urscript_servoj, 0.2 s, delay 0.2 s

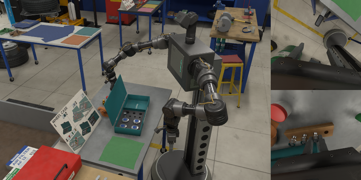R joints 69 38 -111 52 -69 20 -49, 473 -437 893, -31 15 -94, -43 -91 0, 20. L joints 94 77 -111 130 -76 -10 126, 330 451 1071, 0 0 -100, -26 -97 0, 79. Torso joints 934. Base. Camera 773 1464 2168, -19 -82 -54, -97 24 -2
servoj([1.2108, 0.6614, -1.9343, 0.9028, -1.1959, 0.3527, -0.8606]) # right
rq_move(208) # right
servoj([1.6408, 1.3447, -1.9367, 2.2639, -1.3294, -0.1727, 2.2005]) # left
rq_move(71) # left
set_torso([0.934])
set_base([0.000, 0.000, 0.0000])

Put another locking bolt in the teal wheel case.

servoj([1.2329, 0.6858, -1.9212, 0.9530, -1.2159, 0.3359, -0.8432]) # right
rq_move(255) # right
servoj([1.6408, 1.3455, -1.9368, 2.2645, -1.3293, -0.1731, 2.2002]) # left
set_base([0.000, 0.000, 0.0004])
